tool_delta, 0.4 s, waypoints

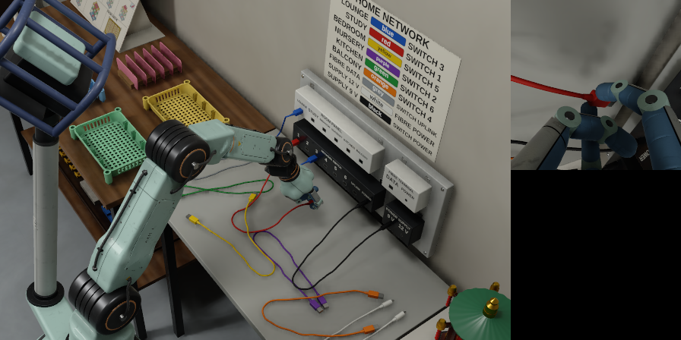R 159 1378 1288, 43 89 16, 83 -45 31, 19, tips 0 28 102, 13 1 144, -12 -2 142. Base. Camera 1465, 0 70 72, 100 -1 0

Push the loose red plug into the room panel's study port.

R554482344500511477496t500500501i477495486m521501490
